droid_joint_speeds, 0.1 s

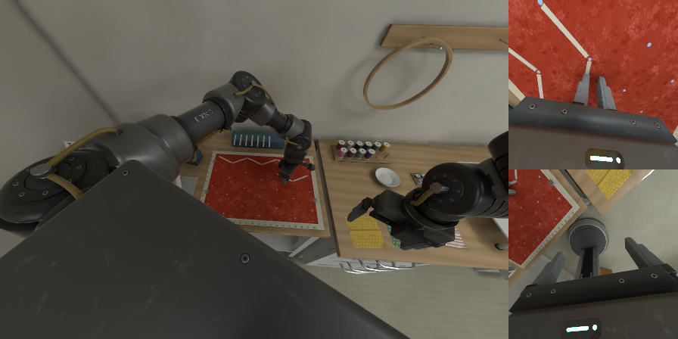R joints 107 23 -93 141 -80 12 -151, 353 -155 1108, 0 0 -100, 0 -100 0, 110. L joints 82 8 -125 73 -54 3 70, 539 131 826, -3 1 -100, -100 -3 3, 16. Torso joints 837. Base. Head 32 56. Camera 109 38 1520, 47 30 -83, 53 -85 0

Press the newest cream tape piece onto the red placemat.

[0.01, -0.01, 0.01, 0.04, 0.01, 0.00, 0.05, 0.00, 0.05, -0.01, 0.05, 0.07, -0.06, -0.02, 0.06, 0.85, 0.000, 0.000, 0.000, 0.00, 0.00, 0.00]
